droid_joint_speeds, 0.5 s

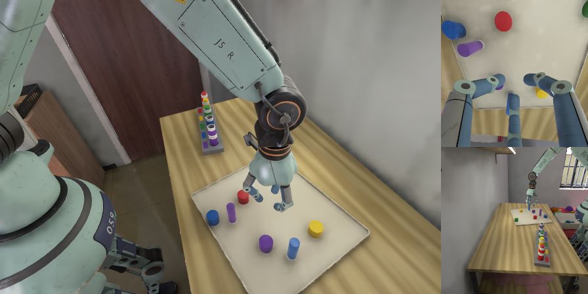R joints 14 37 101 2 37 4, 488 -122 114, 0 0 -100, 94 -35 0, 34, tips 0 -25 146, 21 12 147, -22 12 147. Torso joints 310. Base. Camera 328 -394 551, 16 74 -66, 95 -30 -11

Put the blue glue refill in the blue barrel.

[0.31, 0.18, -0.28, 0.03, 0.11, -0.33, 0.76, 0.000, 0.000, 0.000, 0.000, 0.000, 0.000, 0.000, 0.000, 0.000, 0.000, 0.000, 0.000, 0.000]
